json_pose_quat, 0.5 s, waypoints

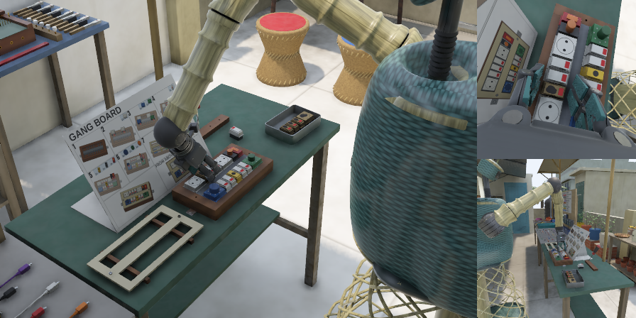R 646 -13 872, -8 -53 -85, -99 14 1, 56. Base. Camera -111 1146 1905, 39 -71 -59, -88 -47 -2
{"arm": {"position": [0.646, -0.013, 0.872], "rotation": [0.211, 0.630, -0.725, 0.179], "gripper": 0.056}, "base": [0.000, 0.000, 0.000]}

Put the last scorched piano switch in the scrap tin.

{"arm": {"rotation": [0.210, 0.630, -0.726, 0.181], "gripper": 0.002}}
